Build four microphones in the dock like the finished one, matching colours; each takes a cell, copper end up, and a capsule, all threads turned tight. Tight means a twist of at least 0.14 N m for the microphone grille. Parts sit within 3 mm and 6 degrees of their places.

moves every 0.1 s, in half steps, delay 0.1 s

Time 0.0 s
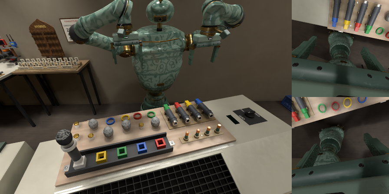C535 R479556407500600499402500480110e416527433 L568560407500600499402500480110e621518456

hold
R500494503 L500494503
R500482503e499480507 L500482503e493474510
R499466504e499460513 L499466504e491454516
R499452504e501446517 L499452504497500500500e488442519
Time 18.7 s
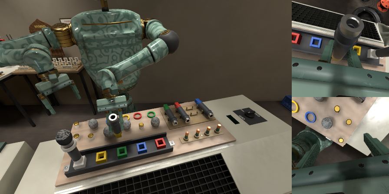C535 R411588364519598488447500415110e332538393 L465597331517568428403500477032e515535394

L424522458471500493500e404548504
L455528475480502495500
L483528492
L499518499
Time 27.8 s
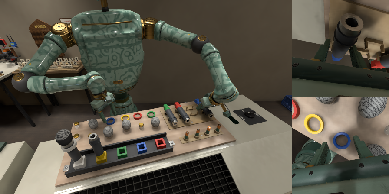C535 R450623379518598488447500415063e368564378 L580626396489585551403501477032e572545431

hold
hold
hold
L500486503
L499468501
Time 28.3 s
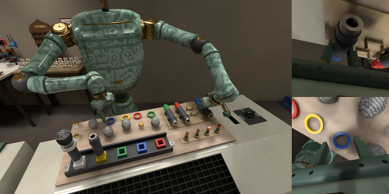C535 R450624379518598488447500415063e368564378 L580625397489585551403501477032e573544431

L501438499493500499500e524456524
L497416494487500496500e530440538
L478420483477500495500e529442543
L455436467470500494500e522458539
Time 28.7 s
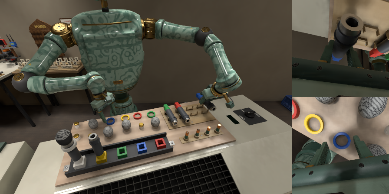C535 R450623379518598488447500415063e368564378 L578610395491590542403501477032e578533439

L435462452466500493500
L424480444464500492500
L421488441463500493500
L419488443463500493500
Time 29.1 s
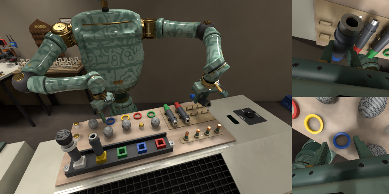C535 R450623379518598488447500415063e368564378 L563605384497598517403501477032e580530442

L418488442463500493500
L417488440463500493500
L418486439463500493500
L419486440464500492500
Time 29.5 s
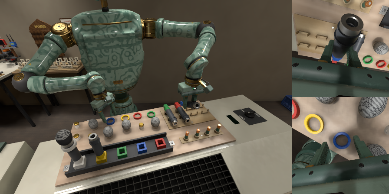C535 R450623379518598488447500415063e368564378 L546602371503600491403500477032e578530438

L418486442463500490500
L418486442461500492500
L418484442461500492500e469500450
L419484443463500493500
